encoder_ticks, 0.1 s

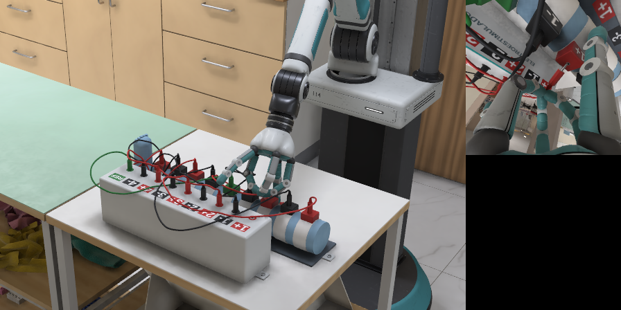R joints -12 29 101 -5 14 -63, 736 142 132, 58 10 -81, 11 97 21, 0, tips 0 -7 135, 101 -33 139, 5 5 135, -7 5 136, -99 -32 139. Torso joints 608. Base. Camera 1972 957 1006, -72 -52 -46, -59 81 1
1908,2378,3196,1986,2205,1337,0,0,-7,135,101,-33,139,5,5,135,-7,5,136,-99,-32,139,608,0,0,2048

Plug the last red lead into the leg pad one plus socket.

1908,2382,3196,1985,2201,1338,0,0,-1,130,105,-34,136,1,1,132,-2,2,132,-99,-32,139,608,0,0,2048
